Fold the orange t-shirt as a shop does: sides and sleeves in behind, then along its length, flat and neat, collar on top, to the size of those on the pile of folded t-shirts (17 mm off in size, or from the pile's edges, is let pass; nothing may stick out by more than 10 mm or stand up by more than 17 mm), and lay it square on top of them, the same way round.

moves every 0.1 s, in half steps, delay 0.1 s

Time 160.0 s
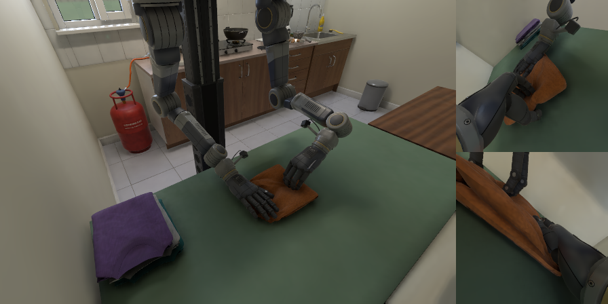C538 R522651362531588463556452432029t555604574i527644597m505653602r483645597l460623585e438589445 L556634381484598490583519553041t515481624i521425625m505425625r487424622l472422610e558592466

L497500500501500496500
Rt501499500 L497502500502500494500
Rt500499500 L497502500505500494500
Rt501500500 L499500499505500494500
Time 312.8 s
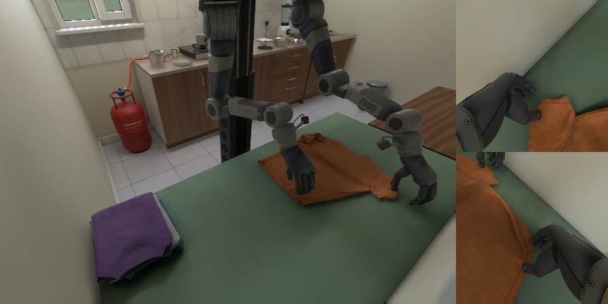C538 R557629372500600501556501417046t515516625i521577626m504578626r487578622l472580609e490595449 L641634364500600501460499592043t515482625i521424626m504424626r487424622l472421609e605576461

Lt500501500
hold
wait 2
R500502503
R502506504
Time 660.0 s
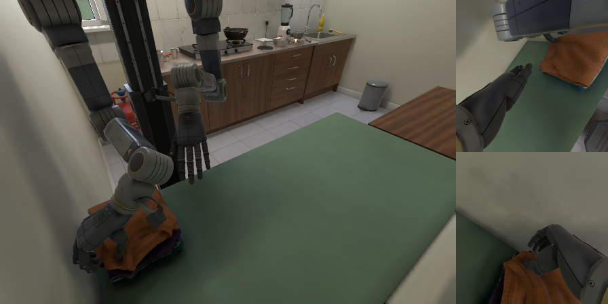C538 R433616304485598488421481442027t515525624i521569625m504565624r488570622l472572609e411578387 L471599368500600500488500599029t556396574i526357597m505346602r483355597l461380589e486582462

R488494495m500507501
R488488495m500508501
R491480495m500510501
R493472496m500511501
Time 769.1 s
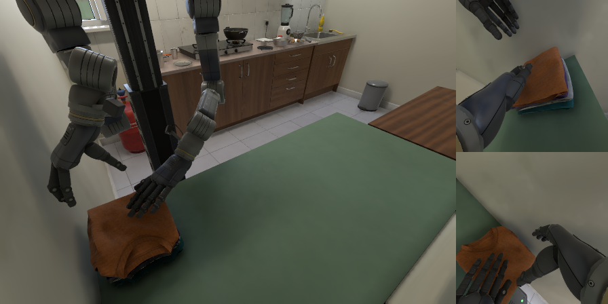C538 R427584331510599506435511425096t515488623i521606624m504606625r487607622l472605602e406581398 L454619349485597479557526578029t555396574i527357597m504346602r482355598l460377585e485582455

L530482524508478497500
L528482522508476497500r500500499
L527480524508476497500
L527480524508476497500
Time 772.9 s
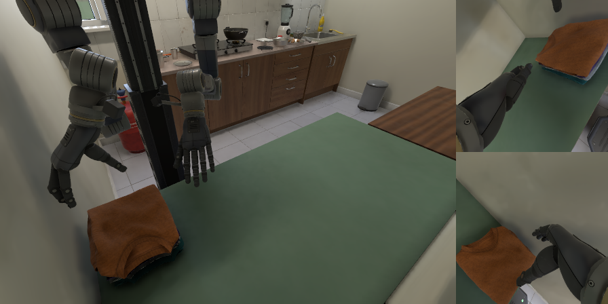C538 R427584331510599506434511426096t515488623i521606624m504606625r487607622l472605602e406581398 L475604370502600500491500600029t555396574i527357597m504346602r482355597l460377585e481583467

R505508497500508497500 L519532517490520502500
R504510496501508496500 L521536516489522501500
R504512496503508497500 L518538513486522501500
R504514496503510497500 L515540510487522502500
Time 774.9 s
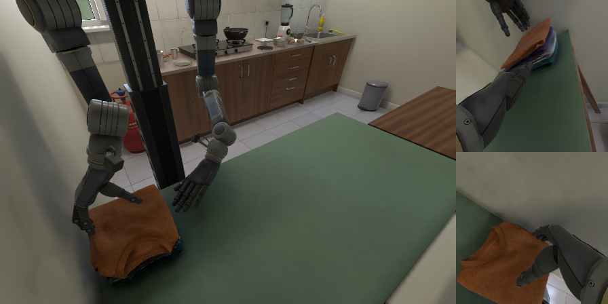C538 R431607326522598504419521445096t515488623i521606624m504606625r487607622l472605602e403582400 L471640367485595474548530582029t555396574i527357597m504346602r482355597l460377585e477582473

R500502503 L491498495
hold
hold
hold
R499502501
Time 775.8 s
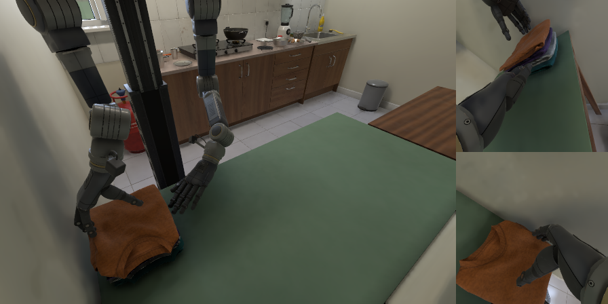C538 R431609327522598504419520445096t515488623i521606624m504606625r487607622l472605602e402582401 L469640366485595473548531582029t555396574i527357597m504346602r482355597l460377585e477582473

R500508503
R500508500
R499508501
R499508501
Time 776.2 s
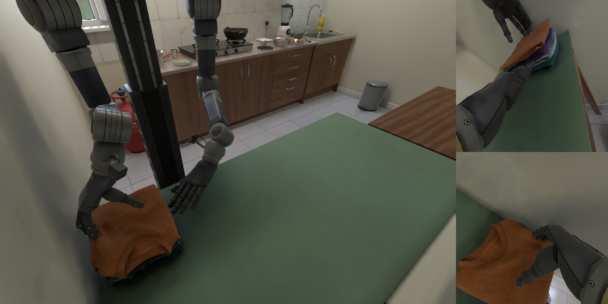C538 R431611326522598504419520445096t515488623i521606624m504606625r487607622l472605602e402582401 L469640366485595473548531582029t555396574i527357597m504346602r482355597l460377585e477582473

R500508503
R500508503
R499508501
R499508501
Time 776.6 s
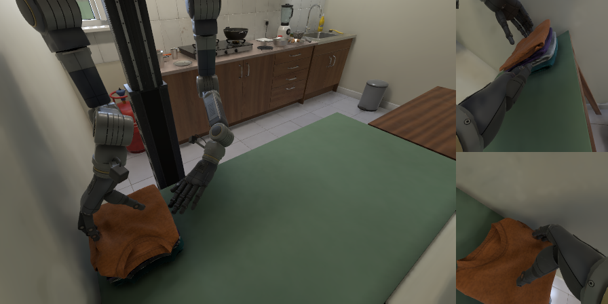C538 R431613327522598504419520445096t515488623i521606624m504606625r487607622l472605602e401582402 L469640366485595473548531582029t555396574i527357597m504346602r482355597l460377585e477582473

R499508501
R499508501
R499510501
R500510503
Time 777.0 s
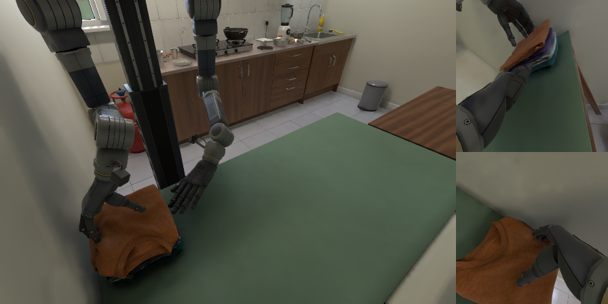C538 R431615326522598504419520445096t515488623i521606624m504606625r487607622l472605602e400582402 L469640366485595473548531582029t555396574i527357597m504346602r482355597l460377585e477582473

R500510503
R499498501m500501501
Rr500499500
hold
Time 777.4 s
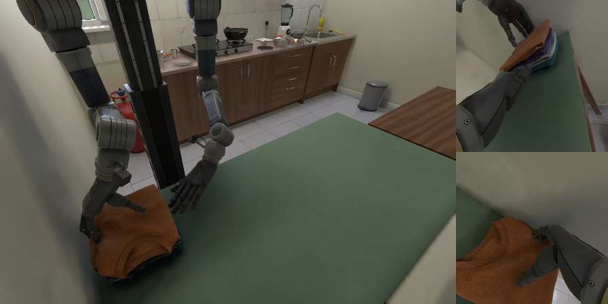C538 R431615327521598504419520445096t515488623i521606624m504606625r487607622l472605602e400582402 L469640366485595473548531582029t555396574i527357597m504346602r482355597l460377585e477582473

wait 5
Rr500501500
hold
hold
R499502501m500501499
hold
R500502503r500499500
Rm500501500
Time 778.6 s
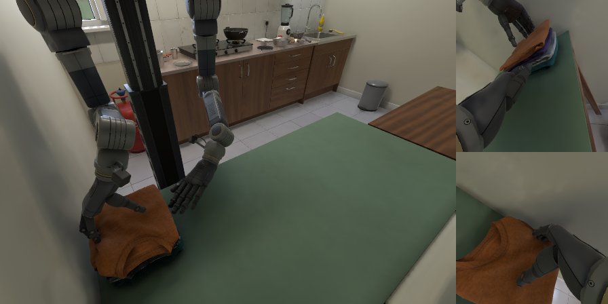C538 R431615326521598504419520445096t515488623i521606624m504606625r488607622l472605602e400582402 L469640366485595473548531582029t555396574i527357597m504346602r482355597l460377585e477582473

R502502504
R504502504
R504502504m500500501
R505502507
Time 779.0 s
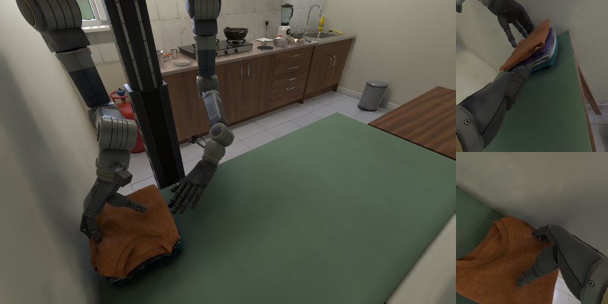C538 R432615327521598504419520445096t515488623i521606624m504608624r488607622l472605602e400582402 L469640366485595473548531582029t555396574i527357597m504346602r482355597l460377585e477582473

R505500507
R506502505m500497501
R506502505
R506500505m499496501
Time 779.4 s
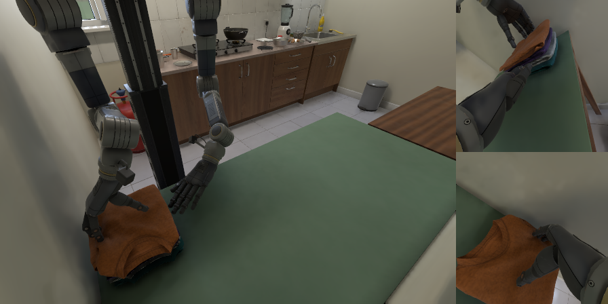C538 R433615327521598504419519445096t515488623i521606624m504610625r488607622l472605602e400582402 L469640366485595473548531582029t555396574i527357597m504346602r482355597l460377585e477582473

R507502507m499495501
R507502507m499494501
Rm500494501
R507500507m500494501
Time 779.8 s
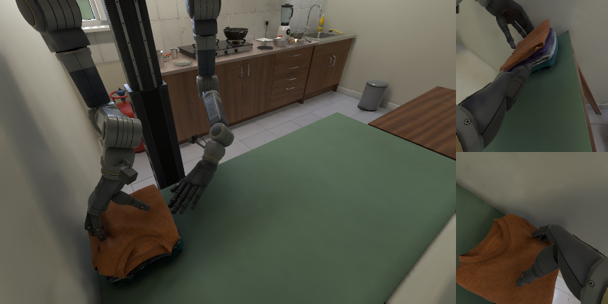C538 R434615328521598504419519445096t515488623i521606624m504608625r488607622l472605602e400582402 L469640366485595473548531582029t555396574i527357597m504346602r482355597l460377585e477582473

R507500507m500494501
R507502507
R506502508m500495501
R506500508
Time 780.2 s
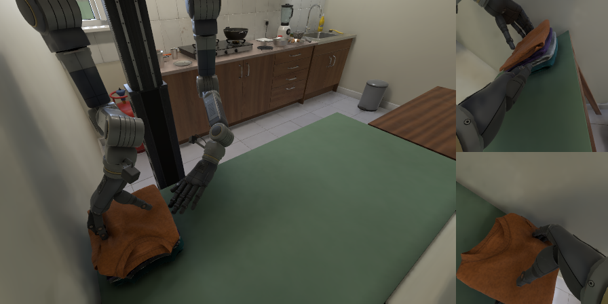C538 R435615329521598504419520445096t515488623i521606624m504606625r488606622l472605602e401582402 L469640366485595473548531582029t555396574i527357597m504346602r482355597l460377585e477582473

R506500505
R506500505
R507500507m500496501
R507500507
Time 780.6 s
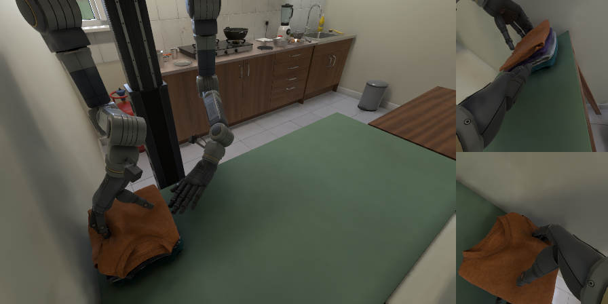C538 R436615330521598504419520445096t515488623i521606624m504606625r488606622l472605602e401582402 L469640366485595473548531582029t555396574i527357597m504346602r482355597l460377585e477582473

R506502505m500497501
R506502505
R507500507
Rm500497501
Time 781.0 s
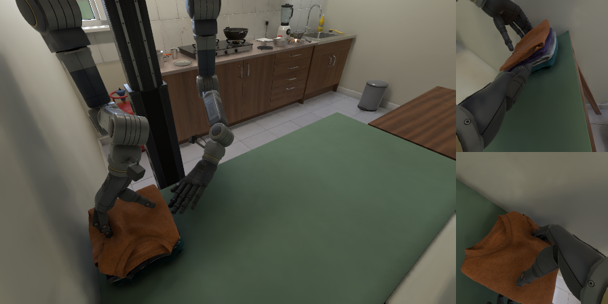C538 R437615330521598504419520445096t515488623i521606624m504606625r488606622l472605602e401582402 L469640366485595473548531582029t555396574i527357597m504346602r482355597l460377585e477582473

R503502505
R502502504
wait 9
Rm499496500
hold
hold
hold
hold
hold
hold
Rm500497501
hold
hold
R500498503
R500494503
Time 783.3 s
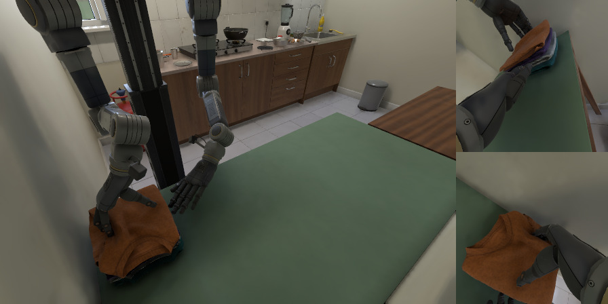C538 R437615331521598504419520445096t515488623i521606624m504606625r488606622l472605602e401582402 L469640366485595473548531582029t555396574i527357597m504346602r482355597l460377585e477582473

R500490503503500497500
R499486501
R496484499
R493484496500500497500m500501500
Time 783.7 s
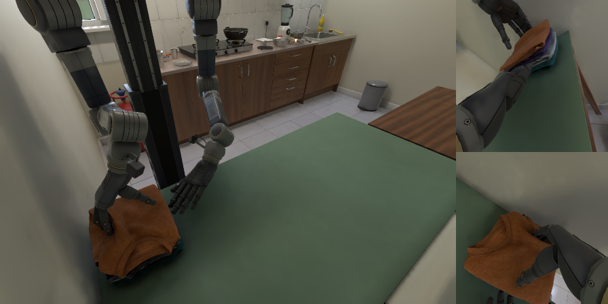C538 R437613331522597505419521445096t515488623i521606624m504604626r488606622l472605602e401582402 L469640366485595473548531582029t555396574i527357597m504346602r482355597l460377585e477582473

R491488495m500502499
R487492494m500503499
R484492491
R482494490m500501500
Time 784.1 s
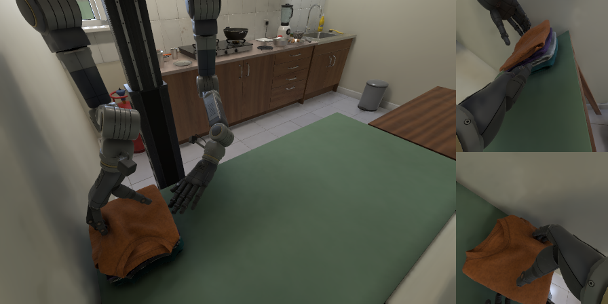C538 R435611329523597505420522445096t515488623i521606624m504606625r488606622l472605602e402582402 L469640366485595473548531582029t555396574i527357597m504346602r482355597l460377585e477582473

R484498491
R484502491499500501500
R485504492
R488504495499502501500
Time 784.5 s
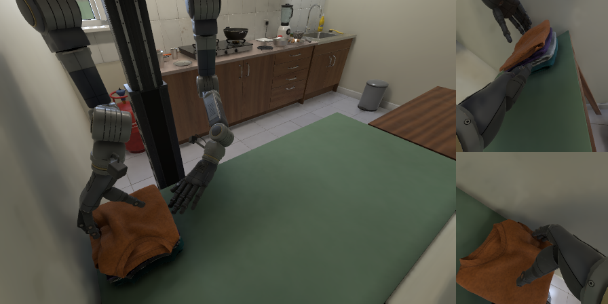C538 R431611327523597505419522445096t515488623i521606624m504607625r488606622l472605602e402582401 L469640366485595473548531582029t555396574i527357597m504346602r482355597l460377585e477582473

R491504498
R494502498499500501500
hold
hold
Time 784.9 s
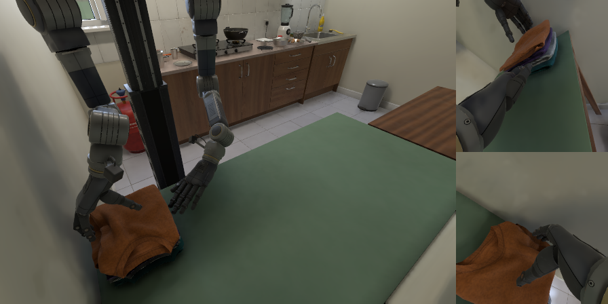C538 R430611325522597504419520445096t515488623i521606624m504607625r488606622l472605602e401582402 L469640366485595473548531582029t555396574i527357597m504346602r482355597l460377585e477582473

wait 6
R500502503
R500506503
R499510504
R499510504501500499500
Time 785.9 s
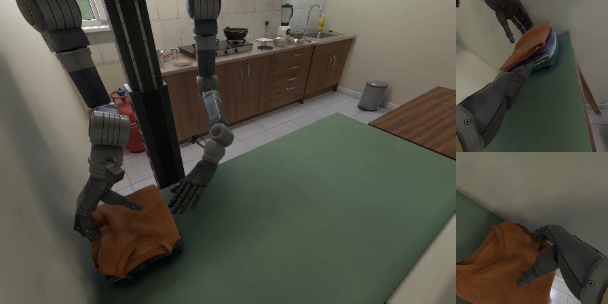C538 R430612326522598504419520445096t515488623i521606624m504607625r488606622l472605602e401582402 L469640366485595473548531582029t555396574i527357597m504346602r482355597l460377585e477582473

R500508503
R500508503
R502506504
R504504504501500499500
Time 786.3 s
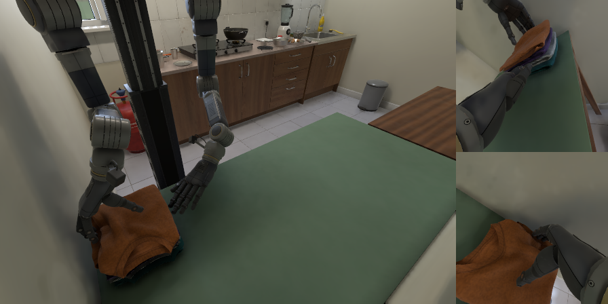C538 R430614326522597505419521445096t515488623i521606624m504607625r488606622l472605602e400582402 L469640366485595473548531582029t555396574i527357597m504346602r482355597l460377585e477582473

R504502504
R506502505501500499500
R508500509
R508500509500500497500
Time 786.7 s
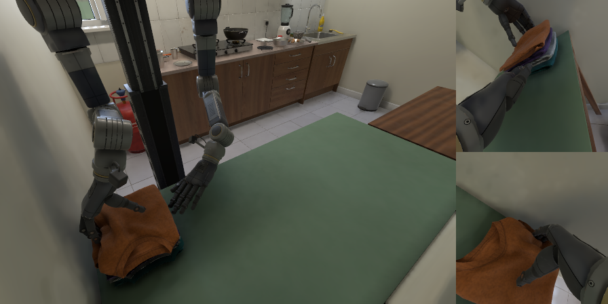C538 R431615327523597506419522445096t515488623i521606624m504607625r488606622l472605602e400582402 L469640366485595473548531582029t555396574i527357597m504346602r482355597l460377585e477582473

R506500505
R503502503
R502504504
R500506503
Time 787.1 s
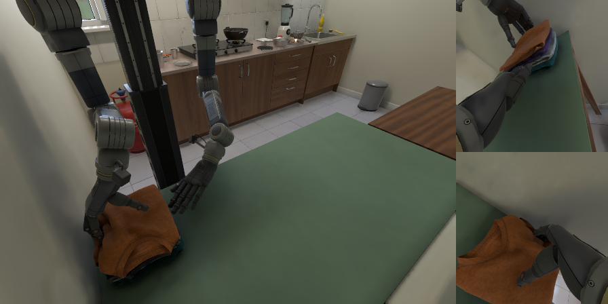C538 R433616328524597506419523446096t515488623i521606624m504607625r488606622l472605602e400582403 L469640366485595473548531582029t555396574i527357597m504346602r482355597l460377585e477582473

R500510503
R499498501500500500500m501498501
R500498503501500499500
Rm500498501
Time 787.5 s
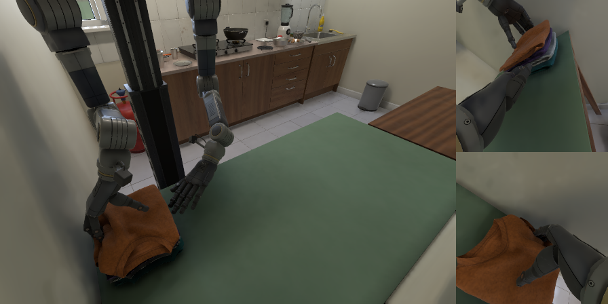C538 R433616328523597505419522445096t515488623i521606624m504607625r488606622l472605602e400582403 L469640366485595473548531582029t555396574i527357597m504346602r482355597l460377585e477582473

R499500501
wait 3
R500500503501500499500
R500502503
hold
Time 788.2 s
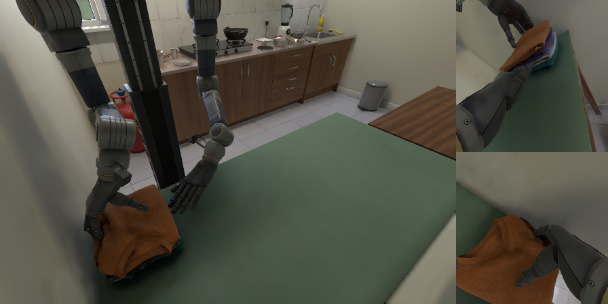C538 R433616328524597506419523446096t515488623i521606624m504607625r488606622l472605602e400582403 L469640366485595473548531582029t555396574i527357597m504346602r482355597l460377585e477582473

hold
R500500503
R503500503m499497500
R506500505
R506500505
R505500507m500498501
R505500507
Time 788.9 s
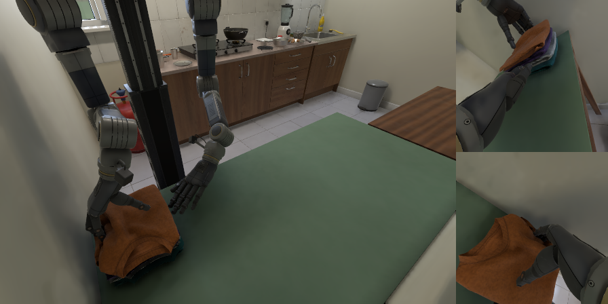C538 R434616328524597506419523446096t515488623i521606624m504606625r488606622l472605602e400582402 L469640366485595473548531582029t555396574i527357597m504346602r482355597l460377585e477582473

R503500505
R504500504
R504500504
R506500505
